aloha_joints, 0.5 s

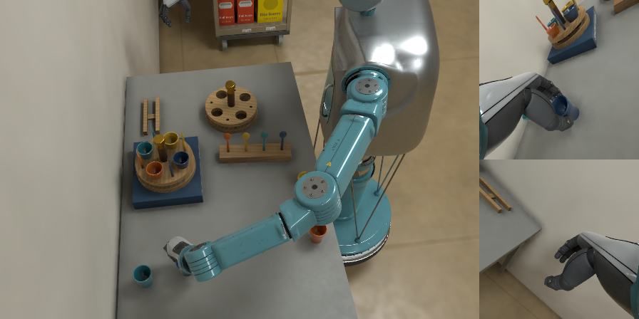R joints 87 38 -67 69 69 -65 10, 673 -255 137, -1 0 -100, 95 32 -1, 44, tips 15 17 125, 21 76 126, 5 76 125. L joints 89 74 -96 48 135 -62 -76, 491 596 48, 0 0 -100, -81 59 0, 43, tips 15 -18 124, 21 -75 125, 4 -75 125. Torso joints 277. Base. Camera 273 1056 1170, 9 -58 -81, -99 -12 -2
[1.548, 1.287, -1.677, 0.841, 2.362, -1.090, -1.324, 0.44, 0.015, -0.018, 0.124, 0.021, -0.075, 0.125, 0.004, -0.075, 0.125, 1.516, 0.666, -1.164, 1.211, 1.209, -1.138, 0.178, 0.46, 0.015, 0.017, 0.125, 0.021, 0.076, 0.126, 0.005, 0.076, 0.125, 0.277, 0.000, 0.000, 0.000]

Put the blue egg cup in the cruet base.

[1.602, 1.339, -1.676, 0.962, 2.288, -1.069, -1.216, 0.25, 0.015, -0.026, 0.123, 0.021, -0.069, 0.124, 0.004, -0.072, 0.125, 1.516, 0.667, -1.163, 1.213, 1.209, -1.138, 0.179, 0.47, 0.015, 0.017, 0.125, 0.021, 0.076, 0.126, 0.005, 0.076, 0.126, 0.278, 0.000, 0.000, 0.000]
